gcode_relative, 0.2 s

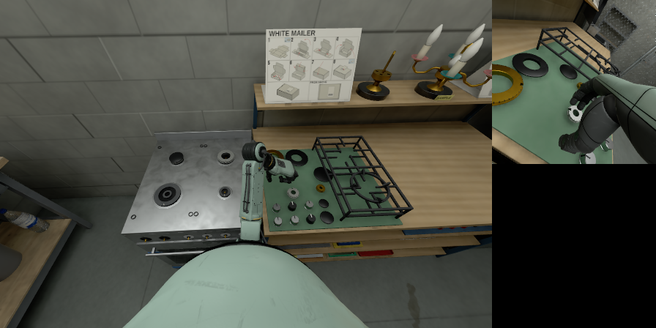R 579 -166 968, 5 -3 -100, 9 -100 3, 67, tips 20 13 148, 31 99 150, 8 99 149, -13 49 80. Base. Head -1 50. Camera 107 -1 1641, 64 -1 -77, -2 -100 0

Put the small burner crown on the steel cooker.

G91 G1 X-12.6 Y-33.1 Z-4.7 A-0.4 B-1.0 C-7.1 S67.3
